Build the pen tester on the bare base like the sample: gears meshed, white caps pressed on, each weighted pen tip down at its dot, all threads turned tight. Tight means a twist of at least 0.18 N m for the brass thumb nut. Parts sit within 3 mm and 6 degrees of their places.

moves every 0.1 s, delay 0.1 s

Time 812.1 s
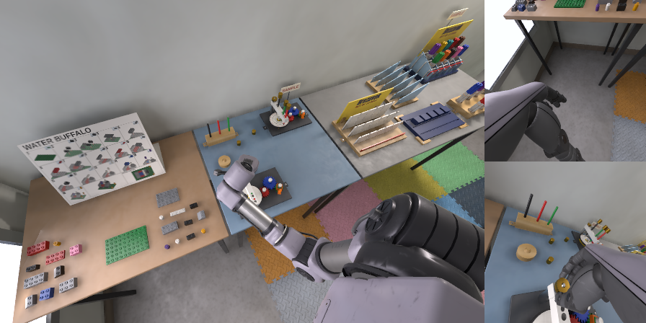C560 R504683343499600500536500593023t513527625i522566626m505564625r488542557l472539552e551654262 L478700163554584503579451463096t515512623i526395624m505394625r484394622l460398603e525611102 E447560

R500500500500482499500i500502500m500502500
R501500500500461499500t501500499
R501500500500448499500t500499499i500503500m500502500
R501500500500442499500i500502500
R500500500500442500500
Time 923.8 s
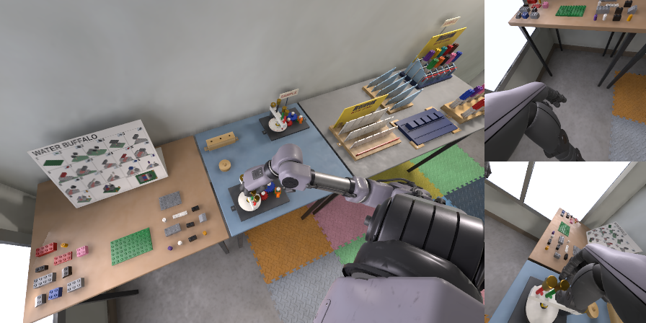C560 R511678320500600500402500482018t514530624i522562625m505563626r488543556l472540551e609629294 L472701165554584502578451461096t515512623i526395624m505394625r484394622l460398603e518611103 E447560

Rt500494500i501506500m500507500r500499503l500499502
Ri501506500r500499505l500499504
Rr500499505l500499504
Ri500502500r500499505l500499505
Rr500499505l500499504
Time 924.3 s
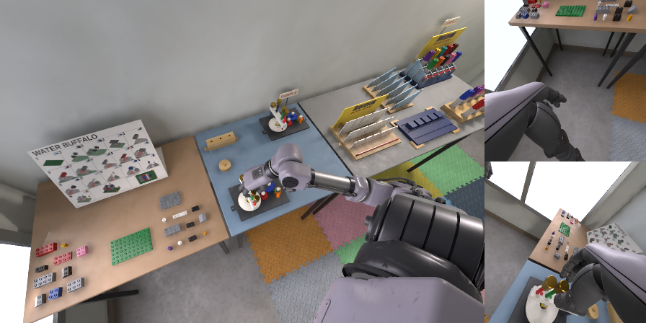C560 R511678320500600500402500482030t514524624i522569625m505570626r488542561l473539555e609629294 L472701165554584502578451461096t515512623i526395624m505394625r484394622l460398603e518611103 E447560

R500499500t501500500i500501500r500499504l500499504
R500491500
R500482499500499500500
R501479498500495500500
R502483495500491500500
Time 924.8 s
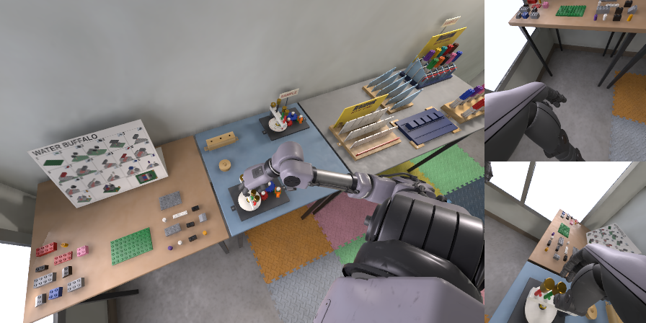C560 R512673320500600500402500481031t515524624i523570625m505570626r489540566l473538559e612622301 L472701165554584502578451461096t515512623i526395624m505394625r484394622l460398603e518611103 E447560

R504491492500487500500
R505499490500484500500
R505505490499483500500
R504508491499483500500
R503508494500485500500
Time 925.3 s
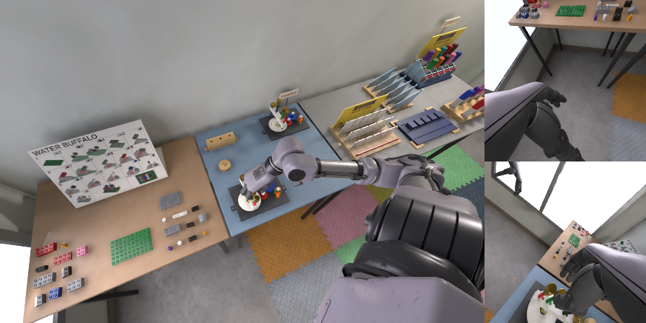C560 R514671315500600500410500457031t515524624i523570625m505570626r489540566l473538560e612618306 L472701165554584502578451461096t515512623i526395624m505394625r484394622l460398603e518611103 E447560

R502507496500487500500
R501504498
R500501499500497500500
hold
R500500500
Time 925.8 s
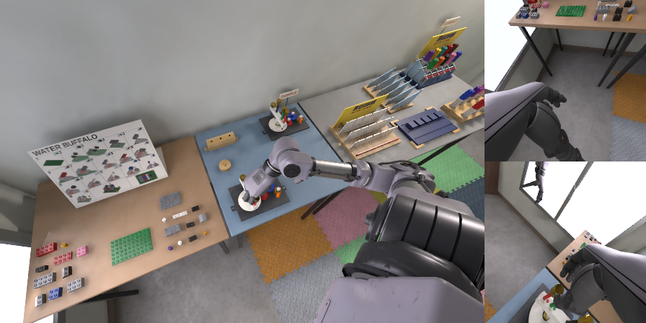C560 R514673314500600500418500443031t515524624i523570625m505570626r489540566l473538560e610622304 L472701165554584502578451461096t515512623i526395624m505394625r484394622l460398603e518611103 E447560

R500501500
R500505501
R501509501
R501512500
R501511500
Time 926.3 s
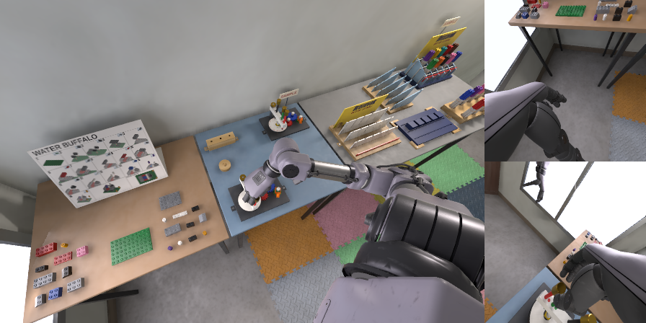C560 R515677314500600500417500444031t515524624i523570625m505570626r489540566l473538560e609625301 L472701165554584502578451461096t515512623i526395624m505394625r484394622l460398603e518611103 E447560

R500507500
hold
R500500500
Rt500502500i500499500m500497500
Rt500505500i500495500m500494500
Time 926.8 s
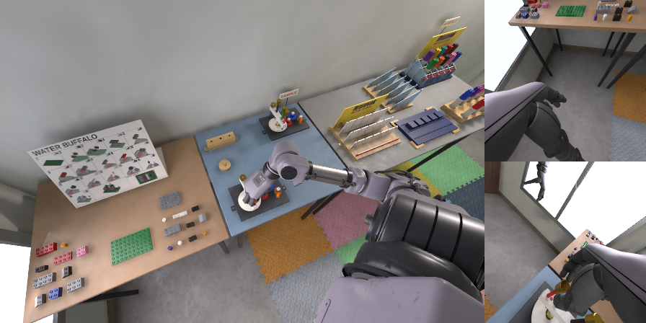C560 R515678314500600500417500444030t515524624i523570625m505569626r489540566l473538560e608627300 L472701165554584502578451461096t515512623i526395624m505394625r484394622l460398603e518611103 E447560

Rt500505500i499492500m500494500
Rt500505500i500495500m500494499
Rt500504500i500495500m500495500
Rt500504500m500497500
Rt500502499i500499500m500499499
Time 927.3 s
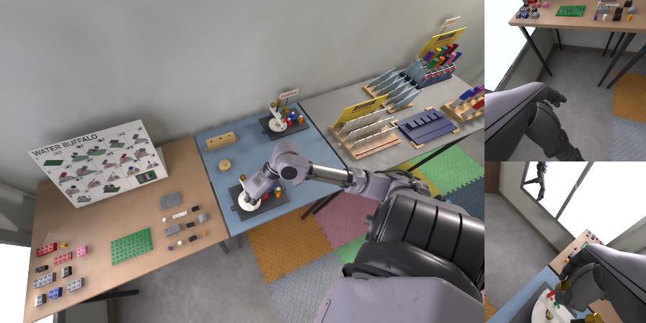C560 R515678314500600500417500444016t515530625i522562625m505562626r489540566l473538560e608627300 L472701165554584502578451461096t515512623i526395624m505394625r484394622l460398603e518611103 E447560

Rt500508498i500498499m500497498r500500498l500500498
Rt501513496i500495498m500494497r500500497
Rr500500497l500500497
Rt501513496i499493498m500492497r500500497
Rt501508498i500496499m500494498r500500497l500500498
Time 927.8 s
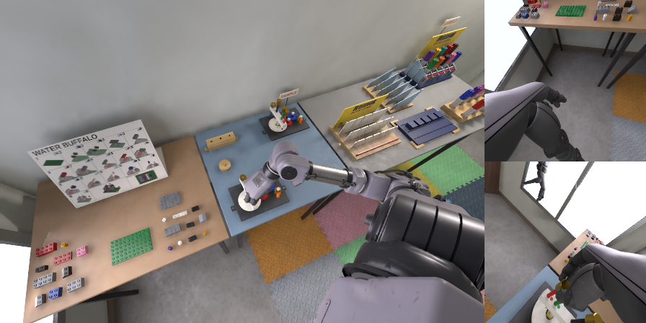C560 R515678314500600500417500444013t515533624i522561625m505562625r489540562l473538556e608627300 L472701165554584502578451461096t515512623i526395624m505394625r484394622l460398603e518611103 E447560

Rr500500497l500500498
Rr500501497l500500498
R499499501r500501497l500501498
R497499501
R496499502r500501498l500501498
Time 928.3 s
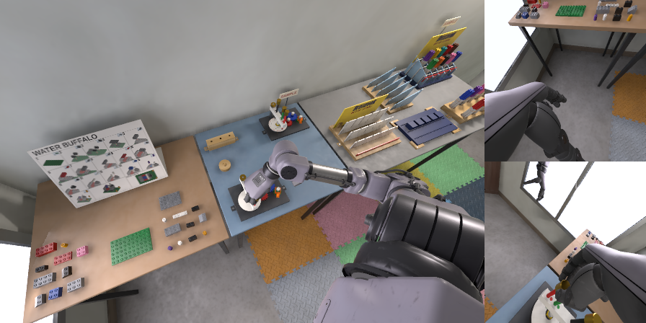C560 R514678314500600500417500444014t516532624i522561625m505561625r488541558l473539554e607627300 L472701165554584502578451461096t515512623i526395624m505394625r484394622l460398603e518611103 E447560

R496500501
R498500501
Rt500509498r500501499l500501499
hold
hold
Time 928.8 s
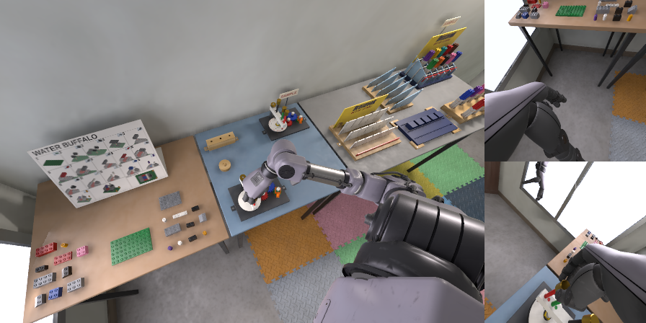C560 R513678315500600500417500444014t515532624i522561625m505561625r488543556l472540552e606629299 L472701165554584502578451461096t515512623i526395624m505394625r484394622l460398603e518611103 E447560

R500500500
R500501500t500506498i500497499m500496498
R500501500500501500500t500502500i500499500m500498500
Rt500499500i500501500m500501500
hold
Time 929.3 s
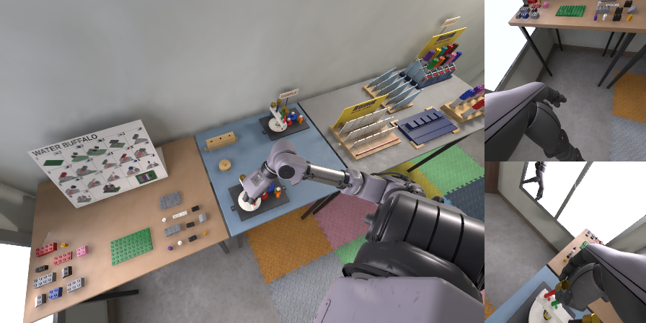C560 R513678315500600500417500444016t515531625i522561625m505562626r488543556l472540551e606629299 L472701165554584502578451461096t515512623i526395624m505394625r484394622l460398603e518611103 E447560

Ri500501500m500501500
Rt500499500i500501500m500501500
R500499500t500497500i500503500m500503500
Rt500493500i501507500m500507500r500499503l500499502
Rr500497506l500499504
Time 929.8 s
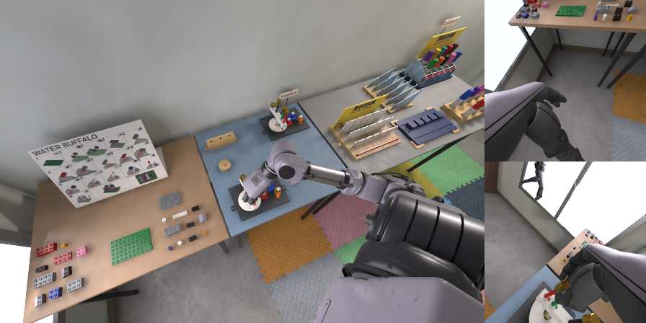C560 R513678315500600500417500444024t515527625i522565625m505566626r488543556l472540552e606629299 L472701165554584502578451461096t515512623i526395624m505394625r484394622l460398603e518611103 E447560

Rr500497507l500499505
Rt500499500r500499506l500499505
R500499500r500500504l500499504
R500492500r500500503
R500484501
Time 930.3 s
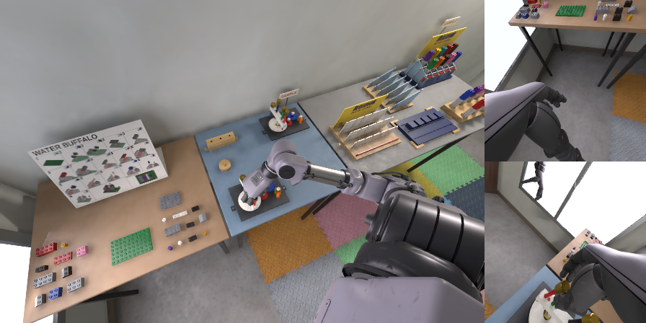C560 R513677315500600500417500444031t515523625i522569625m505570626r489540565l473538559e606628300 L472701165554584502578451461096t515512623i526395624m505394625r484394622l460398603e518611103 E447560

R497479509500501500500
R494482518500503500500
R489490530500505500500
R487501537499507500500
R488508534499507500500
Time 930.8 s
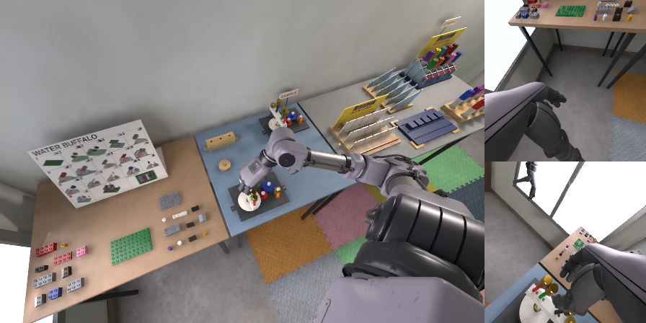C560 R509671326500600500414500450031t515524625i522569625m505570626r489540566l473538559e604623309 L472701165554584502578451461096t515512623i526395624m505394625r484394622l460398603e518611103 E447560

R491510526500505500500
R496507514
hold
hold
hold
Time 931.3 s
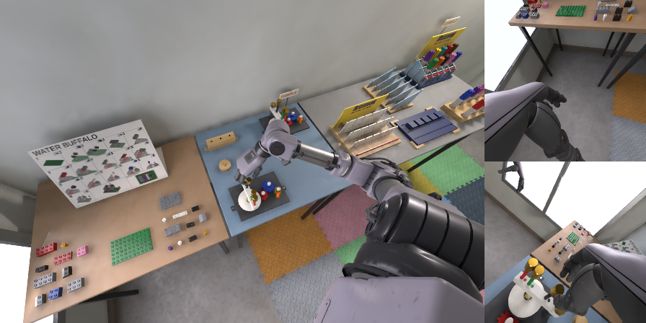C560 R507674333500600500411500454031t515523625i522569625m505570626r489540566l473538559e599627309 L473701165554584502578451461096t515512623i526395624m505394625r484394622l460398603e518611103 E447560

R500505500500501500500
R500510500
R500513500
R500511500501500500500
R500506500
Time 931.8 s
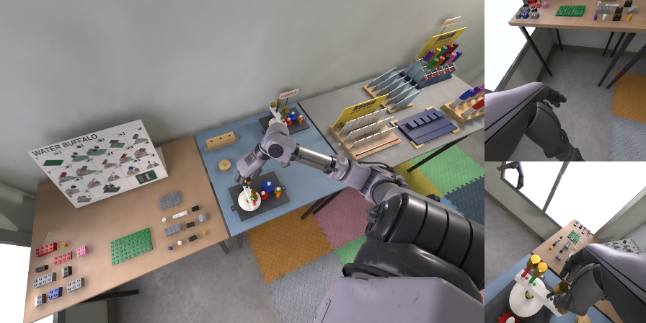C560 R507678333500600500411500454031t515523625i522569625m505570626r489540566l473538559e597630306 L472701165554584502578451461096t515512623i526395624m505394625r484394622l460398603e518611103 E447560

R500503500
hold
Rt500503500i500499501m500497500
Rt500506500i500496501m500494500
Rt500506500i500495500
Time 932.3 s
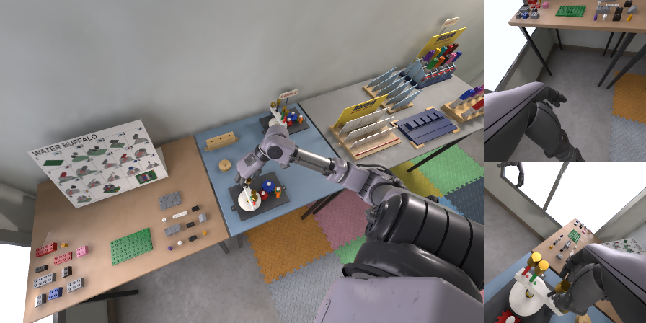C560 R507679333500600500411500454026t515526625i522568626m505567626r489540566l473538559e597631305 L472701165554584502578451461096t515512623i526395624m505394625r484394622l460398603e518611103 E447560

Rt500506500i499493500m500494500
Rt500505500i499494500m500495500
Rt500503499i500497499m500497499
Rt501508497i500496498m500496498r500500498l500500499
Rt501513496i500495498m500495497r500500497l500500497
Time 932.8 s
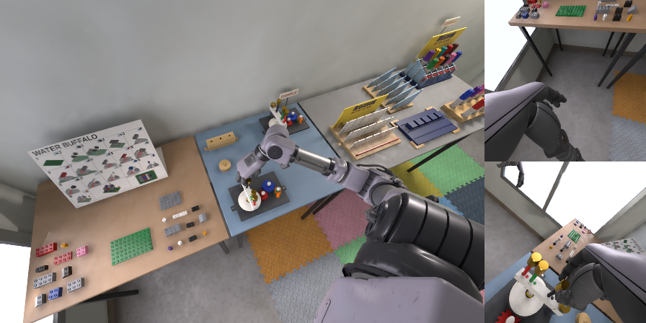C560 R507679333500600500411500454015t515531624i522561625m505561625r489540565l473538559e597631305 L472701165554584502578451461096t515512623i526395624m505394625r484394622l460398603e518611103 E447560

Rt501513496i500494498m500494497r500500497
Rr500500497l500500498
Rt501512496i499493498r500500497l500500498
Rr500500497l500500498
Rr500500497l500500498
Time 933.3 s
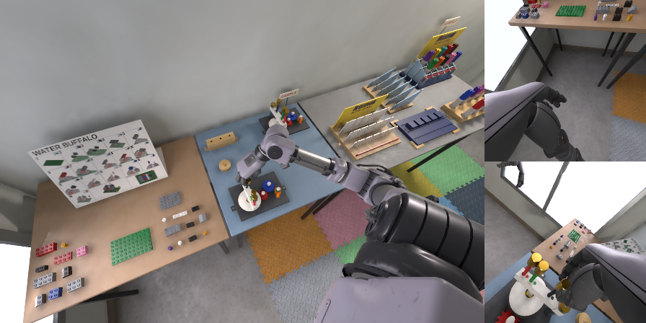C560 R507679333500600500411500454013t515533624i522561625m505561625r489540560l473538555e597631305 L472701165554584502578451461096t515512623i526395624m505394625r484394622l460398603e518611103 E447560

Rr500501497l500501498
R499499500
R499499501r500501498l500501498
R498499501
R498500502
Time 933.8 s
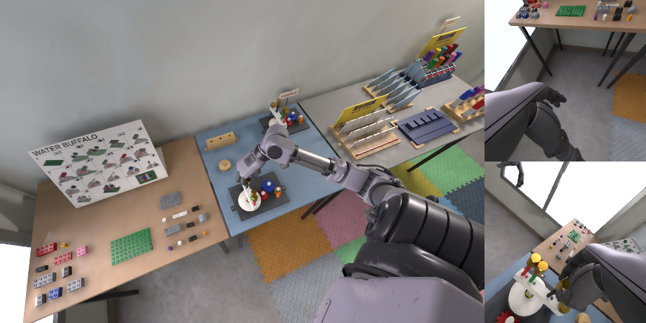C560 R507678333500600500411500454013t515533624i522561625m505561625r488541557l473539552e596631305 L472701165554584502578451461096t515512623i526395624m505394625r484394622l460398603e518611103 E447560

R497500502r500502499l500501499
R497500502
hold
hold
hold
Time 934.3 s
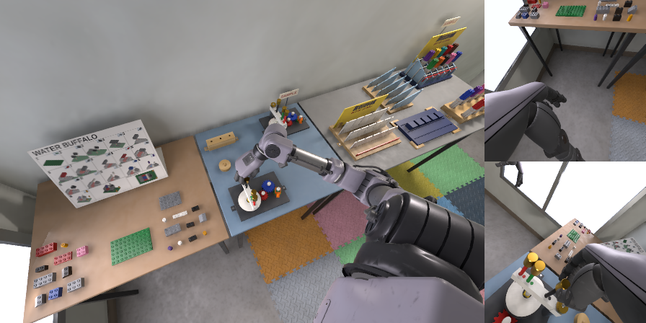C560 R506678334500600500411500454013t515533624i522561625m505561625r488543556l472540551e595633305 L472701165554584502578451461096t515512623i526395624m505394625r484394622l460398603e518611103 E447560

Rt500506498i500497499m500497499
R500500500500501500500t500499500i500499500m500499500
Ri500501500m500501500
R500500500500500500500i500501500
Rt500500499i500501500m500501500
Rt500499500i500502500m500501500
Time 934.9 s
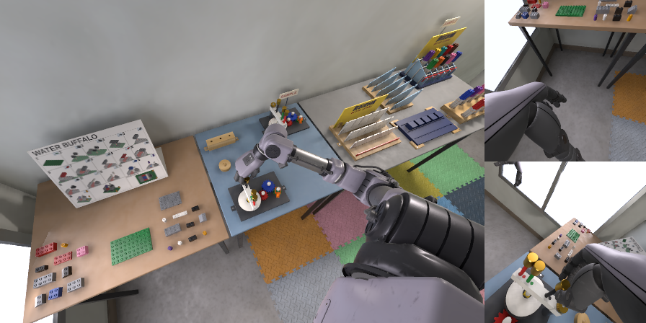C560 R506678334500600500411500455017t515531624i522562625m505563625r488543556l472540551e595633305 L472701165554584502578451461096t515512623i526395624m505394625r484394622l460398603e518611103 E447560

Rt500495500i501506500m500506500
Rt500493501i501507500m500507500r500498504l500499504
Rt500495501r500499505
Rr500499505l500499505
Rt500499500r500499505l500499504
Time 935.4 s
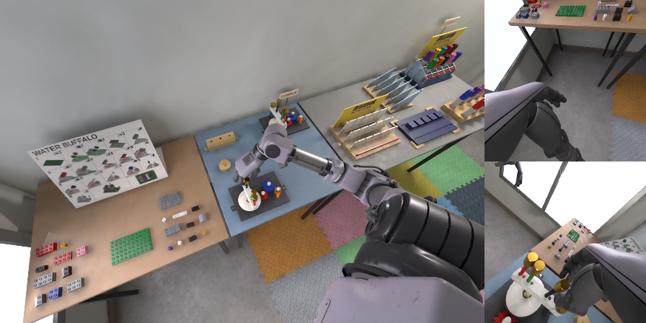C560 R506678334500600500411500455030t515525624i523570625m505570625r488542560l473539555e595633305 L472701165554584502578451461096t515512623i526395624m505394625r484394622l460398603e518611103 E447560

Rr500499505l500499504
Rr500499504
hold
hold
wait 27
R500500500500506500500
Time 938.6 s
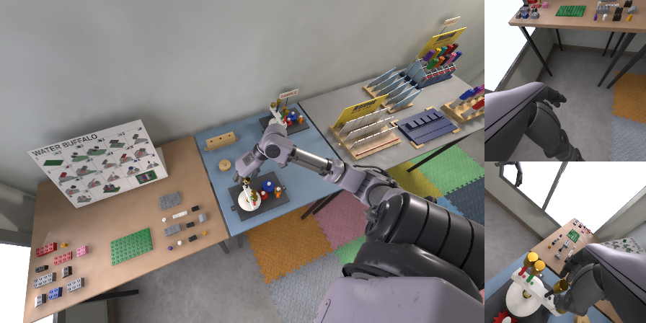C560 R506678334500600500411500455031t515524624i523570625m505570625r489540566l473538559e595633305 L472701165554584502578451461096t515512623i526395624m505394625r484394622l460398603e518611103 E447560

R500500500500513500500
R500500499500517500500
R500500499500519500500
R499500499500519501500
R499501500500519501500
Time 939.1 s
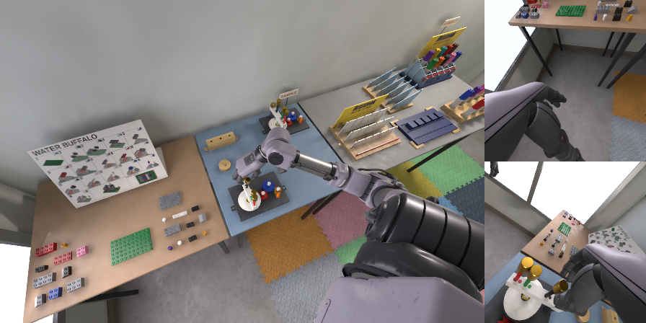C560 R506678334500600500402500479031t515524624i523570625m505570625r489540566l473538559e599633300 L472701165554584502578451461096t515512623i526395624m505394625r484394622l460398603e518611103 E447560

R500501500500519500500
R499501499500519500500
R500501499500520500500
R500501500500519500500
R500501500500517500500
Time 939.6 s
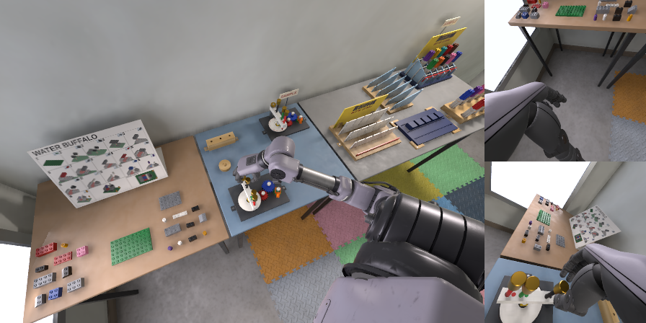C560 R505679333500600500401500513031t515524624i523570625m505570625r489540566l473538559e600638291 L472701165554584502578451461096t515512623i526395624m505394625r484394622l460398603e518611103 E447560

R500501500500515500500
R500500499501510500500
hold
hold
hold
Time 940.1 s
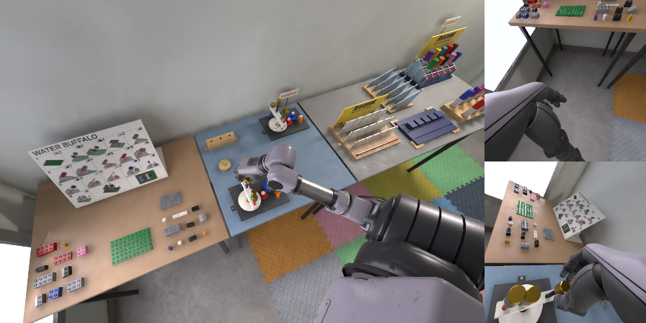C560 R505679333500600500405499531031t515524624i523570625m505570625r489540566l473538559e597641285 L472701165554584502578451461096t515512623i526395624m505394625r484394622l460398603e518611103 E447560

R498500501
R497500501
R497500501
R498500501
R499501501
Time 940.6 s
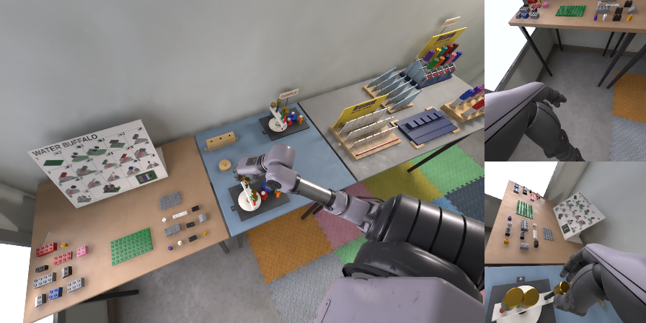C560 R504679334500600500405500531031t515524624i523570625m505570625r489540566l473538559e596642284 L472701165554584502578451461096t515512623i526395624m505394625r484394622l460398603e518611103 E447560

R498500501
R499500501
hold
hold
hold
R501499499
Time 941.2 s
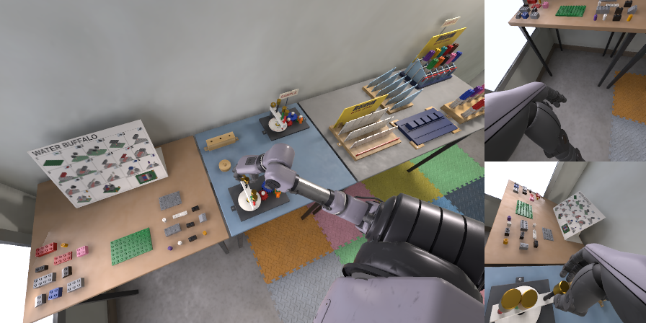C560 R504679334500600500405500531031t515524624i523570625m505570625r489540566l473538559e595642285 L472701165554584502578451461096t515512623i526395624m505394625r484394622l460398603e518611103 E447560

R502496499
R502487499
R502479498500499500500
R503480494499493500500
R505487490499486499500
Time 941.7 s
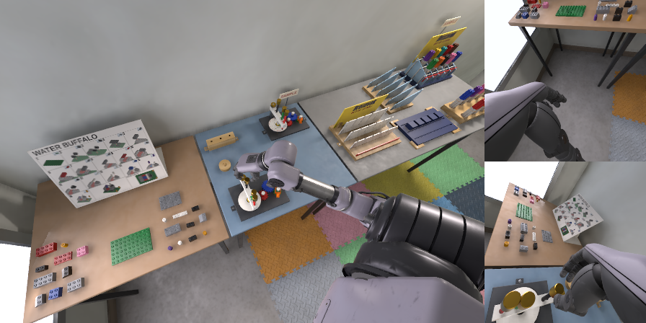C560 R505672333500600500404500527031t515524624i523570625m505570625r489540566l473538559e600638290 L472701165554584502578451461096t515512623i526395624m505394625r484394622l460398603e518611103 E447560

R505493488500482500500
R505496487500482500500
R506498486500481500500
R506499486499481500500
R506501486499481500500
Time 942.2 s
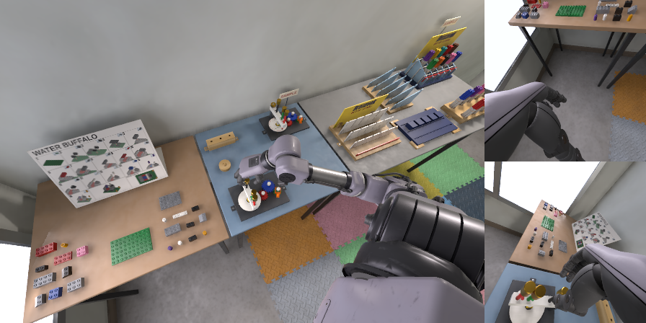C560 R508670326500600500400500495031t515524624i523570625m505570625r489540566l473538559e608627300 L472701165554584502578451461096t515512623i526395624m505394625r484394622l460398603e518611103 E447560

R506501486499480500500
R506502486500480500500
R506503487500481500500
R506504486499481500500
R505504487499481500500
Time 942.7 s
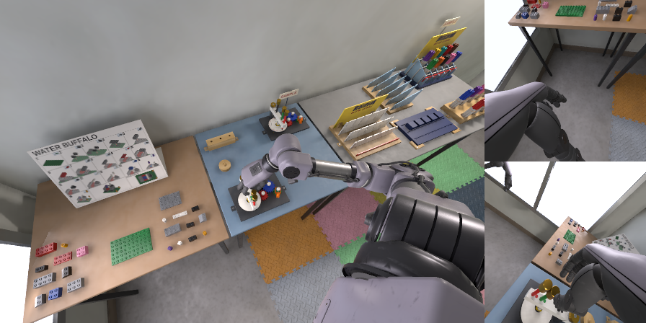C560 R511672319500600500408500461031t515524624i523570625m505570625r489540566l473538559e609622304 L472701165554584502578451461096t515512623i526395624m505394625r484394622l460398603e518611103 E447560

R505504489500483500500
R503505491500486500500
R502504495499492500500
R501501498
hold
